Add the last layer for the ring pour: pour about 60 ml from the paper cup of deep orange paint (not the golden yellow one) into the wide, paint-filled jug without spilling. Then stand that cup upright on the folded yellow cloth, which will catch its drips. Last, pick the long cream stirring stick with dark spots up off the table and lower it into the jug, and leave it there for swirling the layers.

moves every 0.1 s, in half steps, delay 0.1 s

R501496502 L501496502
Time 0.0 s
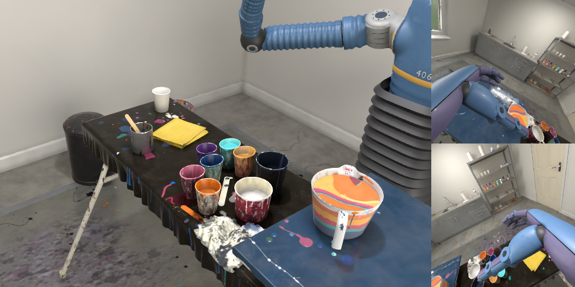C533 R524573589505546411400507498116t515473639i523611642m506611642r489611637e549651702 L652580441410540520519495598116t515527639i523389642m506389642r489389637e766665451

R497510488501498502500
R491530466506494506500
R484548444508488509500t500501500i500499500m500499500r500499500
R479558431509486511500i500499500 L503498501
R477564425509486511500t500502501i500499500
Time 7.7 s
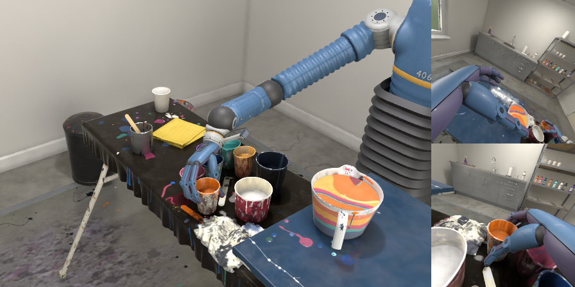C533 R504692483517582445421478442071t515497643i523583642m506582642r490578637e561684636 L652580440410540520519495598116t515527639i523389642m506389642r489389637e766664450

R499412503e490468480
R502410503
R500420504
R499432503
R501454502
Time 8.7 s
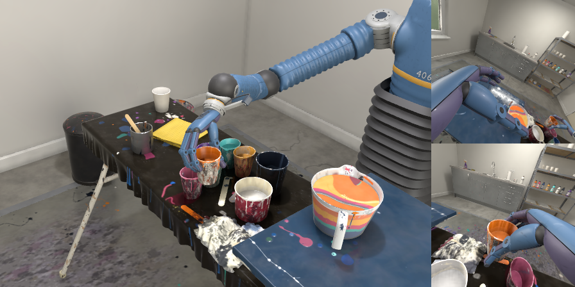C533 R504669483517582445421478442071t515497643i523583642m506582642r490578637e557674633 L652580440410540520519495598116t515527639i523389642m506389642r489389637e766665450

R546426483e503478470
R555414478e503472463
R564408475500498500500e503466458
R568410473501496502500e503464458
R576418470501494502500
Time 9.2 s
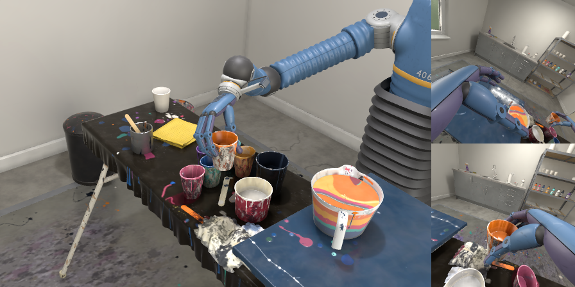C533 R518649477518582445422478442071t515496643i523583642m506582642r490578637e557666625 L653580440410540520520495598116t515527639i523389642m506389642r489389637e766664450

R581426467504492502500
R589436462505490504500
R594448461507488507500e516468446
R601464459511488514500e520470441
R606476454517492520500e522464437
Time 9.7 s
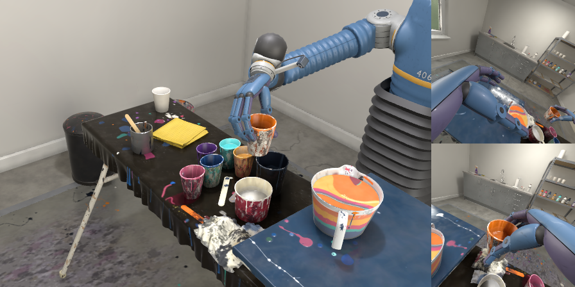C533 R540634467518585451428477434071t515496643i523583642m506582642r490578637e559656614 L653580440410540520519495598116t515527639i523389642m506389642r489389637e766664450

R609486452520496525500e517440440
R610492454521496527500e507404451
R605494457522498529500e512396450
R600500460524500528500e524400443
R586504464520500525500e529414444
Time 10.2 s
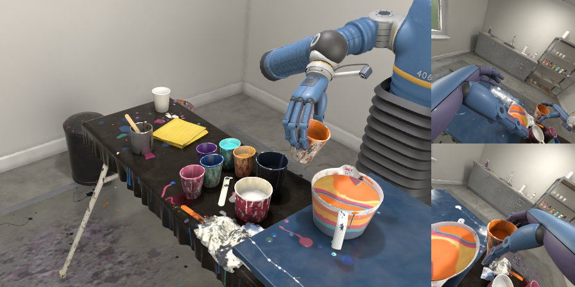C533 R567633455498595469436474427071t516496643i523583642m506582642r490578637e563635601 L653580440410540520519495598116t515527639i523389642m506389642r489389637e766664450

R563498473514500519500e531442451
R535498488509500511500
hold
hold
hold
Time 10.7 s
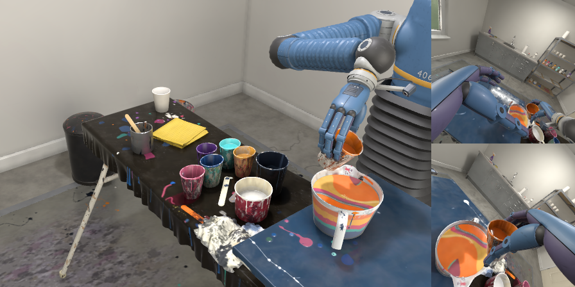C533 R578634451486597478439474425071t516496643i523583642m506582642r490578637e566626595 L652580440410540520520495598116t515527639i523389642m506389642r489389637e765664450

hold
hold
hold
R501494502
hold
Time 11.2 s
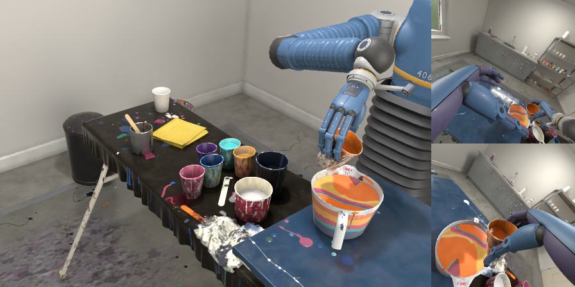C533 R578634451486597478439474425071t516496643i523582642m506582642r490578637e566626595 L653580440410540520519495598116t515527639i523389642m506389642r489389637e766664450

R502494503
R502496503
hold
hold
Rt499504501i499495500m500498500
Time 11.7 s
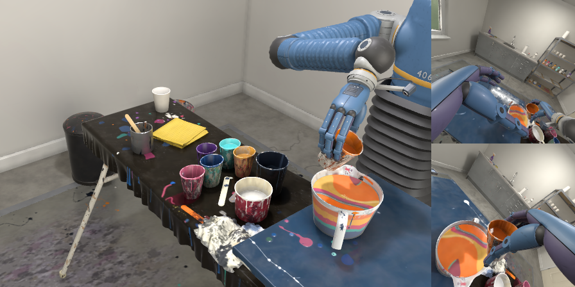C533 R578634451486597478439474425071t516496643i523582642m506582642r490578637e566626595 L652580440410540520520495598116t515527639i523389642m506389642r489389637e765664450

hold
R499496503502500503500
R501500502505500509500
R503506501511500514500
R503510501517500520500
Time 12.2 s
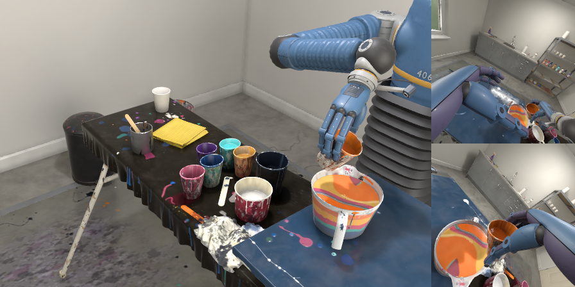C533 R578634450484597480440474425071t515496643i523583643m506582643r490578637e567625594 L652580440410540520519495598116t515527639i523389642m506389642r489389637e766664450

R503510498520500525500
R503510498520500525500
R504510500519500523500
R504506500516500523500
R503504501515500521500
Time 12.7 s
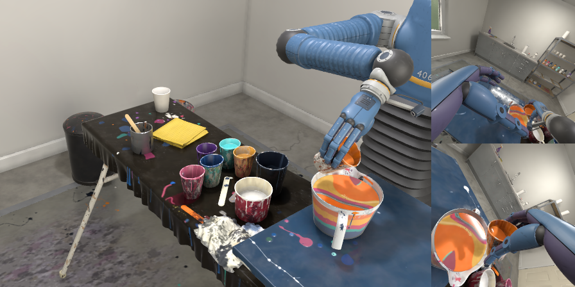C533 R577639450463593497445475420071t515496643i523583643m506582643r490578637e572617587 L652580440410540520519495598116t515527639i523389642m506389642r489389637e765664450

R504504500514500519500
R507504500516500518500
R507504500516500518500e528468473
R504502500514500519500
R503500501512500516500e526474477
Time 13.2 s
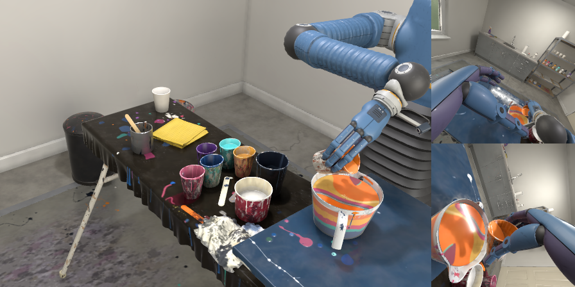C533 R577640450447584509450478417071t515496643i523583643m506582643r490578637e578610582 L652580440410540520519495598116t515527639i523389642m506389642r489389637e765664450

R501500502509500511500
R502496503
R502498503501500502500
hold
hold
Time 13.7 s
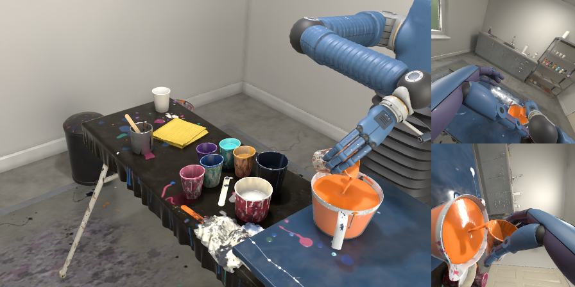C533 R577641450441580514451479415071t515496643i523583643m506582643r490578637e579608581 L652580440410540520519495598116t515527639i523389642m506389642r489389637e765664450

hold
hold
hold
hold
hold
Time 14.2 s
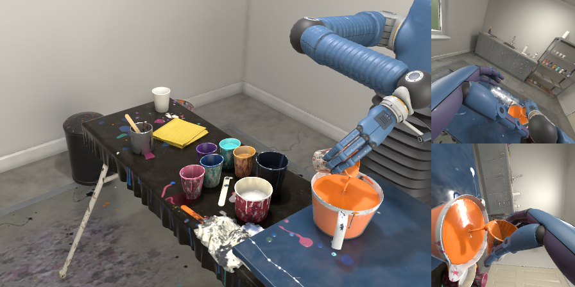C533 R577641450441580514451479415071t515496643i523583643m506582643r490578637e579608581 L653580440410540520519495598116t515527639i523389642m506389642r489389637e765664450

hold
hold
hold
Rt501505501
hold
